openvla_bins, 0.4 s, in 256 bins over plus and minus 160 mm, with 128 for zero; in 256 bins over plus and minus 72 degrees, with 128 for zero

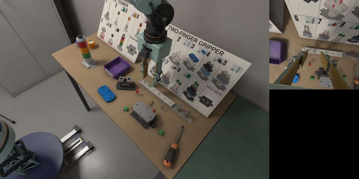R 80 -63 784, 0 60 80, 69 58 -44, 60. Base. Camera 687, -1 -60 -80

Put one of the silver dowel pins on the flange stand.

128 129 131 128 128 128 30 128 128 128
